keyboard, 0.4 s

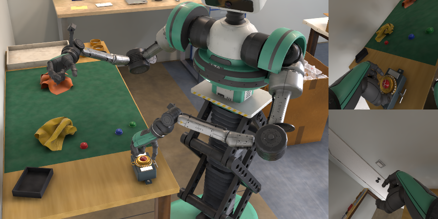R -312 602 1164, 52 10 -85, -85 -6 -53, 24, tips 15 20 124, 15 74 125, 6 44 75, -10 40 66, -21 39 59. L -55 911 1136, 2 100 1, 98 -1 -20, 37, tips 15 -11 124, 15 -82 125, 6 -44 71, -10 -41 62, -21 -39 56. Base. Camera 983, 1 53 85, 100 -2 0

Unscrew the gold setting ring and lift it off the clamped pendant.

R> x1 L> s1 e41 j1 middle 0 1 2 ring 0 0 1 little 0 0 2
